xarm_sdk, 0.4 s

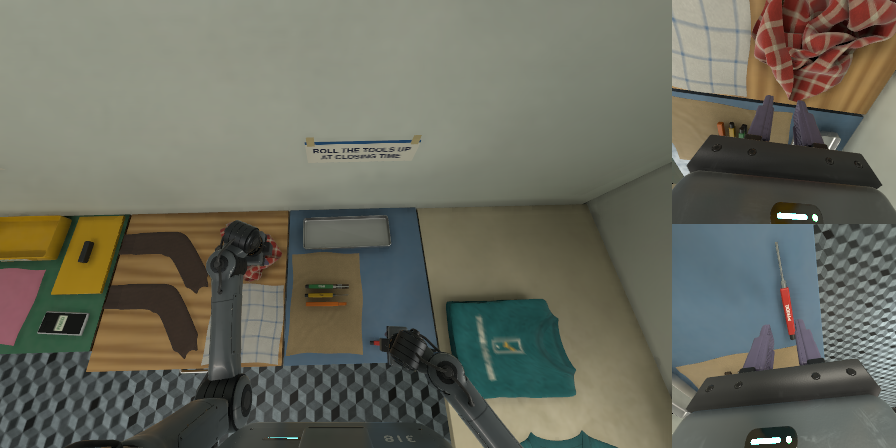R 153 -167 75, 0 0 -100, -100 4 0, 32. L 412 236 115, 0 0 -100, 100 0 0, 30. Base. Head 0 69. Camera 216 0 919, 36 0 -93, 0 -100 0
right.set_servo_cartesian([153.3, -167.0, 75.2, -179.9, 0.1, -92.2])
right.set_gripper_position(289)
left.set_servo_cartesian([411.8, 236.5, 114.8, -179.9, -0.1, 89.9])
left.set_gripper_position(275)
base.move(0.0, 0.0, 0.0)
head.move(0.1, 68.8)

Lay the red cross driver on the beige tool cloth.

right.set_servo_cartesian([142.9, -178.7, 70.1, -179.8, 0.1, -92.6])
left.set_servo_cartesian([412.2, 237.2, 115.2, -180.0, -0.2, 89.9])
base.move(0.0, 0.1, 0.0)
